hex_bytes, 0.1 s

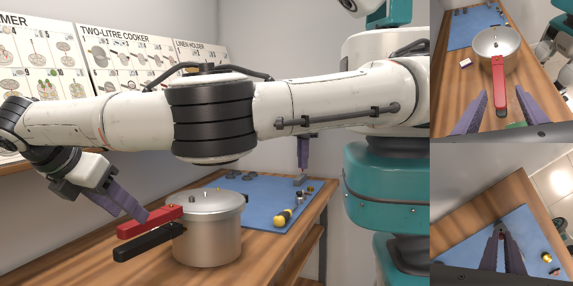R 342 342 1467, 0 100 0, 39 0 -92, 12. L -166 234 662, 40 71 58, 82 0 -57, 60. Base. Camera 412, 0 16 99, 100 3 0

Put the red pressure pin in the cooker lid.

7578797988047FE7F1FF5800800800800800800883800800800
